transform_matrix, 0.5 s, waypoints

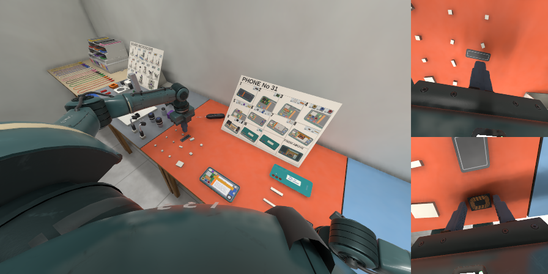R 265 -192 22, 1 0 -100, -12 -99 0, 54. L 503 376 64, 0 0 -100, 96 -29 0, 0. Base. Head 28 47. Camera 99 38 559, 60 32 -73, 47 -88 0
right matrix: 0.992 -0.122 0.012 0.265 -0.122 -0.992 -0.001 -0.192 0.012 0.000 -1.000 0.022; gripper: 0.054
left matrix: 0.286 0.958 -0.004 0.503 0.958 -0.286 0.002 0.376 0.001 -0.004 -1.000 0.064; gripper: 0.000
base: 0.000 0.000 0.000
head: 0.494 0.820

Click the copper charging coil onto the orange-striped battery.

right matrix: 0.992 -0.122 0.012 0.265 -0.122 -0.992 -0.001 -0.192 0.012 -0.001 -1.000 0.021
